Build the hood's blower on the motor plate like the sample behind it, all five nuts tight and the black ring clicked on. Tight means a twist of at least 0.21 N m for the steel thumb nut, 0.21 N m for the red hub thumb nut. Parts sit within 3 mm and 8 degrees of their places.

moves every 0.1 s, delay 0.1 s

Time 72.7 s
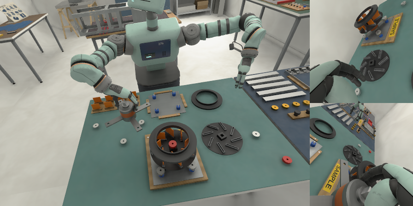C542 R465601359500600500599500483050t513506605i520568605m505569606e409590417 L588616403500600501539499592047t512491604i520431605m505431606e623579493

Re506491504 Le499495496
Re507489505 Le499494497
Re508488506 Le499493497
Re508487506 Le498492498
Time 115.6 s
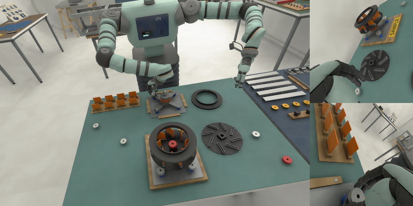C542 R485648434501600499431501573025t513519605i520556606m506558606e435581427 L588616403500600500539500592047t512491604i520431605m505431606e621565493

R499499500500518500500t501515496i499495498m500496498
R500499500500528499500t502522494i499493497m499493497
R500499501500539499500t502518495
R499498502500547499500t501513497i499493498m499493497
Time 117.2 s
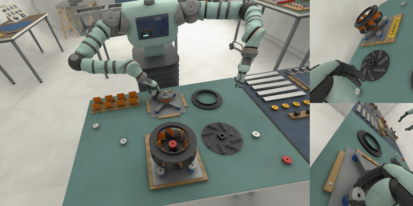C542 R485648435499600501593501463020t514524604i521556605m505558605e390591443 L588616403500600500539500592047t512491604i520431605m505431606e621565493

R498499499498554499500
R498499499499553500500
R498499499500553500500
R498499499500553500500t499515495i497490497m500492497
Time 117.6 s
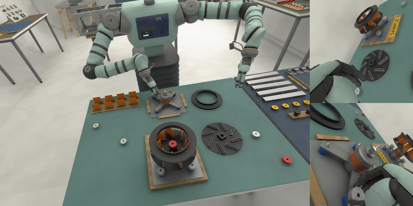C542 R485648434501600501538501407021t515523604i521555605m506557605e399611450 L588616403500600500539500592047t512491604i520431605m505431606e621565493

R498498499499551500500t498512497i497492498m500494499e568564563
R498498500499541501500t498514497e569553572
R496499501499529502500t500515496i499494498
R496499501499516502500t500517495i499493498m499494498e531511530
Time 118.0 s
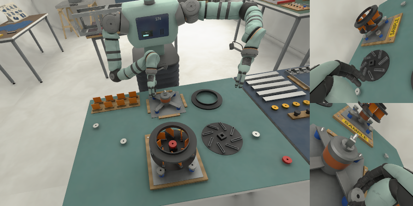C542 R485648434502600501471502404021t513521605i520555605m506556605e425636475 L588616403500600500539500592047t512491604i520431605m505431606e621565493

Rt500519494i499491497m499493497
Rt500519494m499492497
Ri498490497
Rt499515496i498493498m500494498
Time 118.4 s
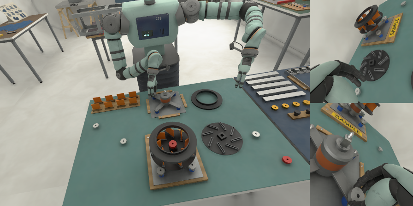C542 R485648434501600501462501408021t514522605i521554605m505556605e433639483 L588616403500600500539500592047t512491604i520431605m505431606e621565493

R498499501t499505499i499498499m500498499
Rt499500500i500501500m500501500
R498499501499498500500t500499500i500501500m500502500e500500500
R499498500499496500500t499498500i500502500m500502500e498500500
R499498500500493500500t499498500i500502500m500503500e492498493
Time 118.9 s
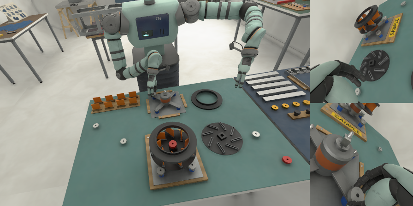C542 R485648434501600500462501407024t515520605i521556605m505557605e433639484 L588616403500600500539500592047t512491604i520431605m505431606e621565493

R499499501500488501500t499495500i500507500m500506500
R500499500499476500500t498494499m500505500
R500498500499463500500t499496499i499505500
R498498500500453500500t499499500
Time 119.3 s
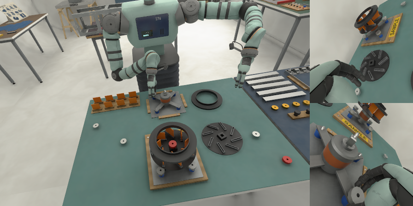C542 R485648434501600500482500402034t514516605i521562606m505562605e424636476 L588616403500600500539500592047t512491604i520431605m505431606e621565493

R498499501501448500500
R498498501501445500500
R499497501500444500500e457442472
R499497501500444499500
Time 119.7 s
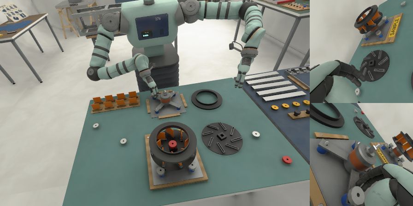C542 R485649434499600500554500416037t513514605i520564605m505564605e398614454 L588616403500600500539500592047t512491604i520431605m505431606e621565493

R499498501501444499500
R499498500501445499500
R499497499500446499500
R499497498500446499500e517474477
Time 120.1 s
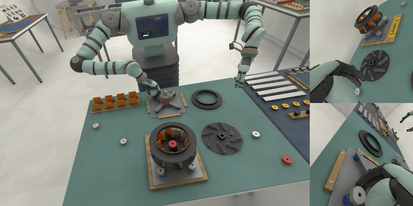C542 R485649435499600499599501484036t513515605i520564605m505564605e390592444 L588615403500600500539500592047t512491604i520431605m505431606e621565493

R500497499500445500500
R501497501500445500500
R501497501500445500500
R500497501501444500500
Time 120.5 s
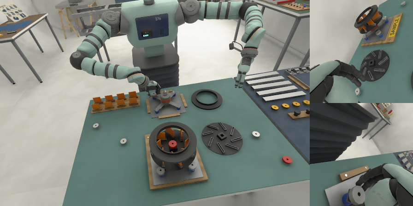C542 R485648434500600498579501561036t513515605i520564605m505564605e400586435 L588616403500600500539500592047t512491604i520431605m505431606e621565493

R500498501501444500500
R500498501500445500500
R499498501499445500500
R499498501499445501500
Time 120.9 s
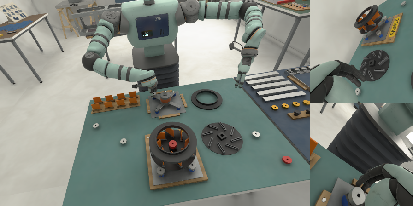C542 R485648434502600499509500600036t513515605i520564605m505564605e418585429 L588616403500600500539500592047t512491604i520431605m505431606e621565493

R499498501499445501500
R499499501499444500500e536488496
R499499500499447500500
R499498500499458501500
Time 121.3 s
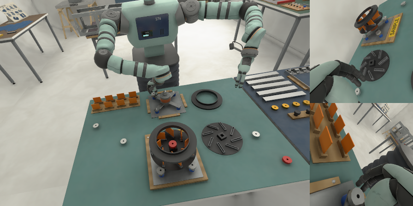C542 R485648434502600500432502573036t513515605i520564605m505564605e434581427 L588616403500600500539500592047t512491604i520431605m505431606e621565493

R498498501499470501500
R499498501499484500500
R499499501
hold
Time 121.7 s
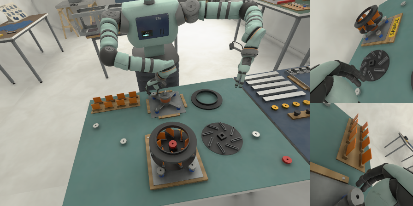C542 R485648434502600500406502534036t513515605i520564605m505564605e440580427 L588616403500600500539500592047t512491604i520431605m505431606e621565493

hold
Rt500504500i500497500m500498500
R499499501500501500500t500506500i500494500m500495500
Rt500506500
R499499500500502500500t500506500i500494500m500495500
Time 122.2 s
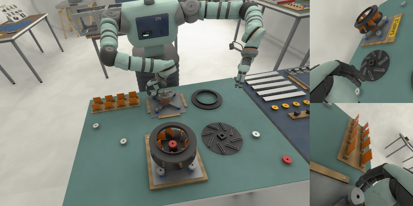C542 R485648434502600500406502534032t513517605i520561606m505562605e440580427 L588616403500600500539500592047t512491604i520431605m505431606e621565493

R499498500500504500500t500500499i500494500m500495501
R499498501500507500500i500494500m500496501
R498499501500512500500t500502500i500498500m500499500
R499499501500518500500t500509499i499496499m500497498
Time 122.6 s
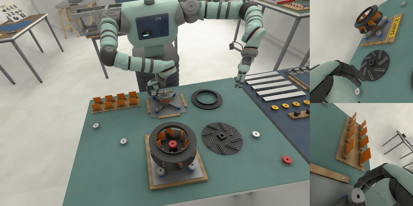C542 R485648434501600500408501540025t513519604i520555606m505557606e439580427 L588616403500600500539500592047t512491604i520431605m505431606e621565493

R499499501500528500500t501517497i499494498m500494497
R499499501500539499500t502521494i498491497m500491496
R499498501500547499500
R499499501500551499500t502520494i498489497m499490497
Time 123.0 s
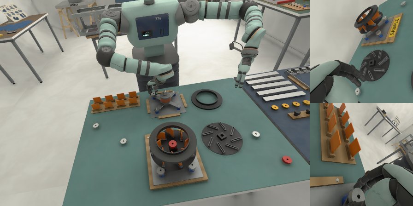C542 R485648434501600499433502574021t512522605i520554606m506557605e435580426 L588616403500600500539500592047t512491604i520431605m505431606e621565493

R499499501501552499500m499489496
R499498501501553499500t502519494
R500499500500552499500
R500499500500552499500
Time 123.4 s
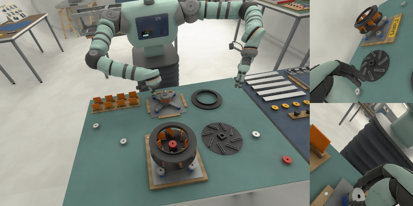C542 R485648434501600499505501600020t513523605i520554606m505557605e419583428 L588615403500600500539500592047t512491604i520431605m505431606e621565493

R499499500500553499500
R499499499500553499500
R499499499500552499500
R499499498500552500500
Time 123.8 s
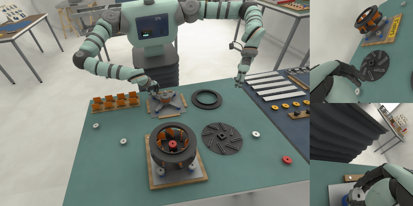C542 R485648434500600499576501565020t513523604i520555606m505557605e401584434 L588615403500600500539500592047t512491604i520431605m505431606e621565493

R498500499500552500500
R498500500500552499500
R498500500500552499500
R498499499499553500500
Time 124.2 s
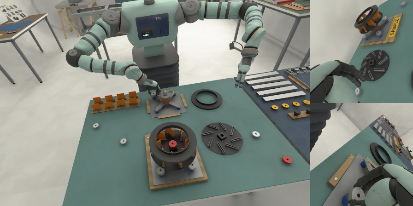C542 R485648435499600500600501492020t514523604i520555606m505557605e391585440 L588616403500600500539500592047t512491604i520431605m505431606e621565493

R498499499499554500500
R498499499498554500500t499518494i498487495m500490496
R498499499498554500500
R498499499499554500500
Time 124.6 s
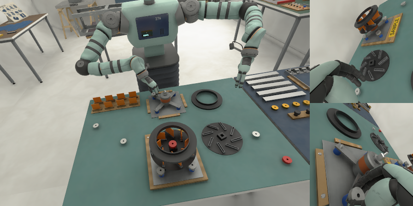C542 R485648434500600501564501423020t515523604i521555606m505557605e395604448 L588616403500600500539500592047t512491604i520431605m505431606e621565493

R498499499499553501500
R499498499499550500500t498519494i498489497m499491497e567566561
R498498500499541500500e567555572
R497498501499530501500
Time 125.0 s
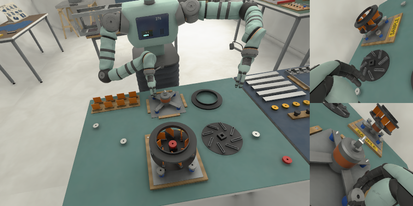C542 R486648434502600501490501401020t513521605i521553605m505556605e417630465 L588616403500600501539500592047t512491604i520431605m505431606e621565493

R497498501499516502500
R497499501
hold
hold
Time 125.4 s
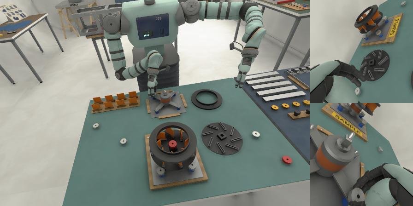C542 R485648434501600501462501408020t513522605i521553605m505556605e432638481 L588616403500600500539500592047t512491604i520431605m505431606e621565493

Rt500516496i498493498m500494498e501501503
Rt500505499i499498499m500498499
R497498501500498500500t500499500i500501500m500501500
R497498501500496500500i500501500m500501500e496500499
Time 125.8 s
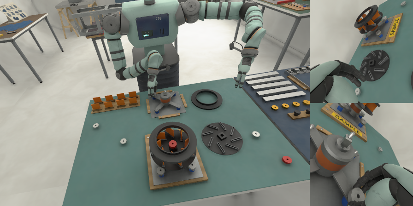C542 R485648434501600500462501408021t513521605i521554606m505556605e433638483 L588616403500600500539500592047t512491604i520431605m505431606e621565493

R498499501499493500500t499498500i500501500m500502500
R499499501499488500500t499498500i500502500m500503500
R500498501499476500500t499495500i500506500m500506500
R500498500499463500500t499494499i499509499
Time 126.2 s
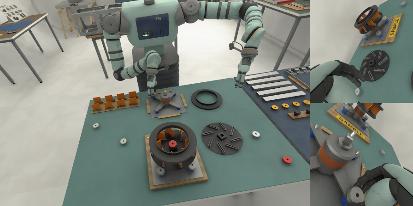C542 R485648434501600500471500404027t514518605i521557606m505558605e428638480 L588615403500600500539500592047t512491604i520431605m505431606e621565493

R499498500500454500500t499497500i499507500
R498498501501449500500i499503500
R499498501501447500500t500501500e448440461
R499498501500446500500
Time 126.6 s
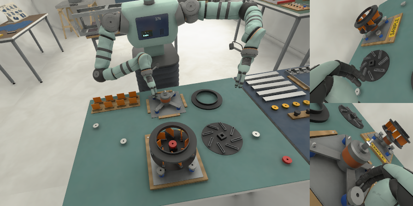C542 R485649434500600500534500406037t513514605i521565606m505563605e403620457 L588616403500600500539500592047t512491604i520431605m505431606e621565493

R499497501500447500500
R499497501500447499500
R499498500500446499500
R499497499500447499500
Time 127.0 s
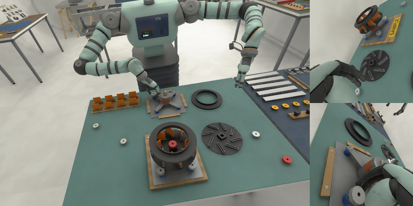C542 R485649435499600499591501458036t513515604i520564606m505563605e390598447 L588615403500600500539500592047t512491604i520431605m505431606e621565493

R499497499500448499500
R500497499500448499500e521484480
R500497499500447500500
R500497500500447500500
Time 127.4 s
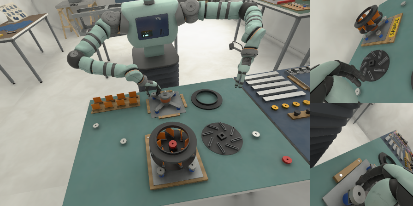C542 R485649434500600499594501535036t513515604i520564606m505563605e395585437 L588616403500600500539500592047t512491604i520431605m505431606e621565493

R500497501500447500500
R500497501500447500500
R500498501500447500500
R499498500499447500500
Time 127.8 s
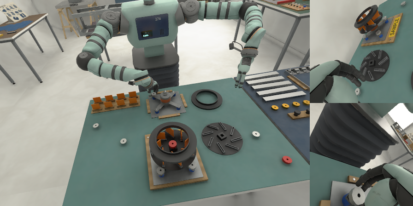C542 R485648434501600499541501591036t513515604i520564606m505563605e410585431 L588616403500600500539500592047t512491604i520431605m505431606e621565493

R499498500499447500500
R499498500499448501500
R499498500499447501500
R499498500499447500500e534488496
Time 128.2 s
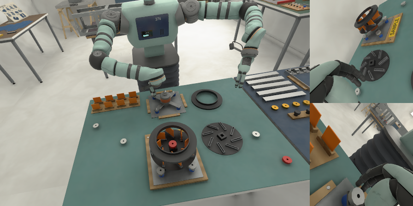C542 R485648434502600500464501593036t513515604i520564606m505563605e428583427 L588616403500600500539500592047t512491604i520431605m505431606e621565493

R499498500498447500500
R498498500498450501500
R499499501499459501500
R499499501500471500500
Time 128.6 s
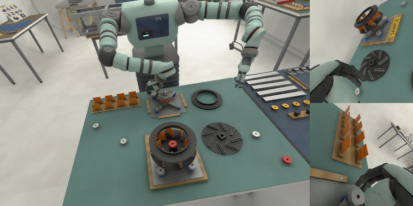C542 R485648434502600499409502541036t513515604i520564606m505563605e439580426 L588616403500600500539500592047t512491604i520431605m505431606e621565493

R499499501500485500500
hold
hold
Rt500503500i500496500m500497500
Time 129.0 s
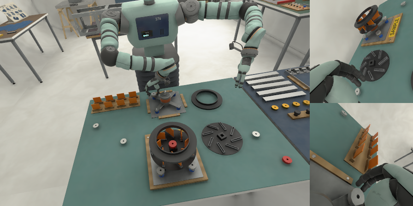C542 R485648434501600500401501514036t513515604i520564606m505563605e441580427 L588616403500600500539500592047t512491604i520431605m505431606e621565493

Rt500505500i500494500m500495500
R499498501500501500500i500494500
R499498501500502500500t500505500i500494500m500495500
R499499501500504500500t500499500i500494500m500495500
